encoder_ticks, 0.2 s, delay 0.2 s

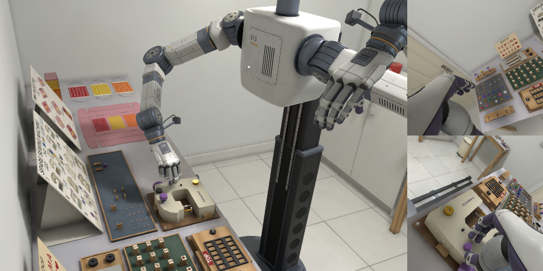R joints 54 40 -89 97 90 -45 -51, 425 -70 77, -1 1 -100, -11 99 1, 21, tips 15 29 124, 24 65 125, 6 65 125, -10 40 65, -22 39 60. L joints -49 75 100 121 96 -102 17, 320 473 535, 0 0 -100, -100 0 0, 96, tips 15 12 123, 21 -106 124, 4 -106 125, -13 -107 122, -28 -104 102. Torso joints 835. Base. Camera 939 921 859, -48 -74 -48, -85 53 4
2667,2507,1039,3151,3068,1540,1463,21,15,29,124,24,65,125,6,65,125,-10,40,65,-22,39,60,1487,2896,3186,3430,3144,886,2237,96,15,12,123,21,-106,124,4,-106,125,-13,-107,122,-28,-104,102,835,0,0,2048

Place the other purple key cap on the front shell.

2675,2515,1044,3162,3072,1530,1467,36,15,21,124,24,73,125,6,73,125,-10,40,66,-21,39,60,1487,2896,3186,3431,3144,886,2238,96,15,12,123,21,-106,124,4,-106,125,-13,-107,122,-28,-104,102,835,0,0,2048
